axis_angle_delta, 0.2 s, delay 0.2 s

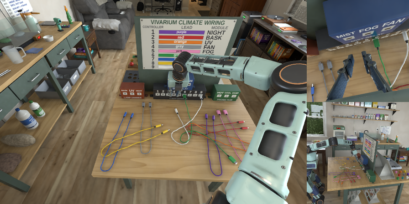R 657 44 103, 37 1 -93, 3 -100 0, 28. Base. Camera 2 139 668, 72 3 -70, 4 -100 0

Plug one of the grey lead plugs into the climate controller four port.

position: -0.6 9.6 0.1; rotation: 0.13 0.31 0.94 1.1
base: 0.0 0.0 0.0
